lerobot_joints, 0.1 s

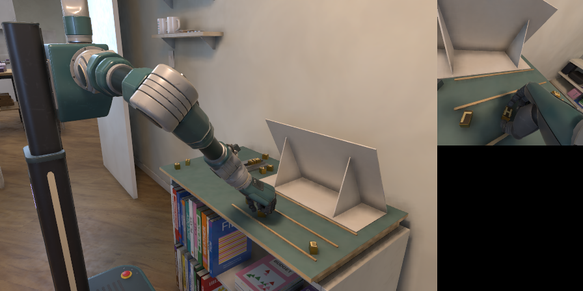R joints 9 88 -54 111 8 -37 128, 421 -425 81, 24 22 -95, 71 -71 1, 18, tips 15 23 124, 15 69 125, 6 43 74, -10 40 66, -21 40 59. Torso joints 653. Base. Camera -161 -1015 569, 55 77 -32, 81 -58 -1
{"j1.pos": 8.9, "j2.pos": 88.0, "j3.pos": -54.4, "j4.pos": 110.9, "j5.pos": 7.6, "j6.pos": -37.3, "j7.pos": 127.6, "grip.pos": 19, "thumb_x.pos": 15.1, "thumb_y.pos": 23.4, "thumb_z.pos": 124.3, "index_x.pos": 15.3, "index_y.pos": 69.0, "index_z.pos": 125.5, "middle_x.pos": 6.2, "middle_y.pos": 43.5, "middle_z.pos": 74.1, "ring_x.pos": -9.9, "ring_y.pos": 40.4, "ring_z.pos": 66.3, "little_x.pos": -21.2, "little_y.pos": 39.5, "little_z.pos": 59.2, "t1.pos": 653.3, "forward.pos": 0.0, "left.pos": 0.0, "turn_left.pos": 0.0}

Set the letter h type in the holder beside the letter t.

{"j1.pos": 8.9, "j2.pos": 88.0, "j3.pos": -54.4, "j4.pos": 110.9, "j5.pos": 7.5, "j6.pos": -37.4, "j7.pos": 127.7, "grip.pos": 13, "thumb_x.pos": 15.1, "thumb_y.pos": 27.4, "thumb_z.pos": 124.3, "index_x.pos": 15.3, "index_y.pos": 64.1, "index_z.pos": 125.5, "middle_x.pos": 6.2, "middle_y.pos": 43.5, "middle_z.pos": 74.2, "ring_x.pos": -9.9, "ring_y.pos": 40.4, "ring_z.pos": 66.0, "little_x.pos": -21.7, "little_y.pos": 39.5, "little_z.pos": 58.4, "t1.pos": 653.4, "forward.pos": 0.1, "left.pos": 0.1, "turn_left.pos": 0.0}
